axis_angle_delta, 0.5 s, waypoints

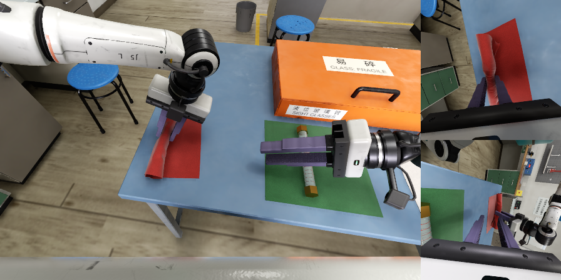R 363 -128 91, 22 88 -42, 6 42 91, 39. L 462 119 34, 5 39 -92, -13 -91 -39, 25. Base. Head 0 55. Camera 142 0 458, 57 0 -82, 0 -100 0

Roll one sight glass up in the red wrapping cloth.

right position: 0.0 0.0 0.0
left position: 0.0 0.4 -1.0; rotation: -0.99 0.17 -0.01 2.8; gripper: 1.7
base: 0.0 0.0 0.0
